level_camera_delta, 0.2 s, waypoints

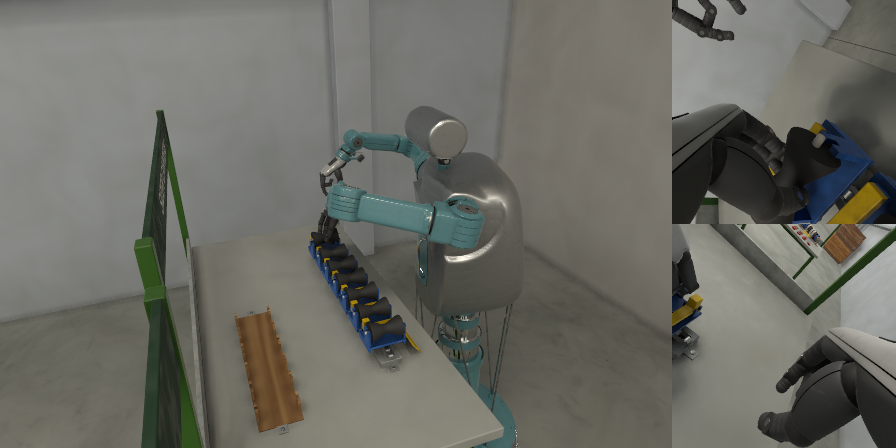R -52 657 1744, 0 100 0, -97 0 -24, 15, tips 15 26 124, 15 68 126, 6 43 74. L -77 738 1512, -28 95 -9, 29 -1 -96, 23, tips 15 -27 124, 21 -64 125, 4 -66 125. Base. Camera 849, -2 42 91, 100 5 0

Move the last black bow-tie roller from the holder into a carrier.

R500500500500500500501t500499500i500500500m500500499 L500511500500500500485t500484496i500508497m499507498 B500500500
